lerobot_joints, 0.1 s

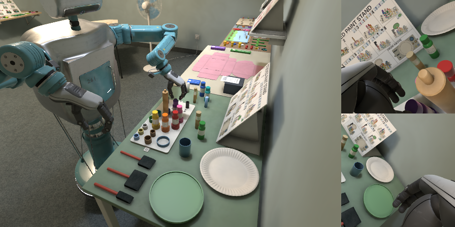R joints 135 77 -101 114 96 -71 16, 485 -333 1074, 0 0 -100, 92 38 0, 41, tips 15 19 124, 21 75 126, 4 75 125. L joints 98 42 -97 124 47 -89 100, 499 163 891, 0 -1 -100, -97 -25 0, 27, tips 15 -25 125, 22 -67 125, 4 -66 125. Torso joints 237. Base. Camera 854 -592 1419, -37 71 -61, 89 45 -1
{"right_j1.pos": 134.5, "right_j2.pos": 77.0, "right_j3.pos": -101.4, "right_j4.pos": 113.6, "right_j5.pos": 95.9, "right_j6.pos": -71.0, "right_j7.pos": 15.7, "right_grip.pos": 42, "right_thumb_x.pos": 15.0, "right_thumb_y.pos": 18.9, "right_thumb_z.pos": 124.4, "right_index_x.pos": 21.1, "right_index_y.pos": 74.7, "right_index_z.pos": 125.8, "right_middle_x.pos": 4.5, "right_middle_y.pos": 74.5, "right_middle_z.pos": 125.3, "left_j1.pos": 98.2, "left_j2.pos": 42.5, "left_j3.pos": -97.2, "left_j4.pos": 124.3, "left_j5.pos": 46.6, "left_j6.pos": -88.8, "left_j7.pos": 99.6, "left_grip.pos": 28, "left_thumb_x.pos": 15.2, "left_thumb_y.pos": -25.2, "left_thumb_z.pos": 124.5, "left_index_x.pos": 21.5, "left_index_y.pos": -67.0, "left_index_z.pos": 125.3, "left_middle_x.pos": 4.3, "left_middle_y.pos": -66.5, "left_middle_z.pos": 125.3, "t1.pos": 237.3, "forward.pos": 0.0, "left.pos": 0.0, "turn_left.pos": 0.0}

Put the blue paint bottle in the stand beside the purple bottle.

{"right_j1.pos": 134.4, "right_j2.pos": 76.9, "right_j3.pos": -101.5, "right_j4.pos": 113.6, "right_j5.pos": 95.8, "right_j6.pos": -70.9, "right_j7.pos": 15.7, "right_grip.pos": 43, "right_thumb_x.pos": 15.1, "right_thumb_y.pos": 19.0, "right_thumb_z.pos": 124.4, "right_index_x.pos": 21.1, "right_index_y.pos": 74.7, "right_index_z.pos": 125.8, "right_middle_x.pos": 4.5, "right_middle_y.pos": 74.4, "right_middle_z.pos": 125.2, "left_j1.pos": 98.7, "left_j2.pos": 48.2, "left_j3.pos": -95.7, "left_j4.pos": 123.4, "left_j5.pos": 48.5, "left_j6.pos": -89.5, "left_j7.pos": 98.6, "left_grip.pos": 45, "left_thumb_x.pos": 15.2, "left_thumb_y.pos": -17.9, "left_thumb_z.pos": 124.5, "left_index_x.pos": 21.5, "left_index_y.pos": -76.0, "left_index_z.pos": 125.3, "left_middle_x.pos": 4.3, "left_middle_y.pos": -76.5, "left_middle_z.pos": 125.2, "t1.pos": 237.9, "forward.pos": 0.3, "left.pos": 0.0, "turn_left.pos": 0.0}
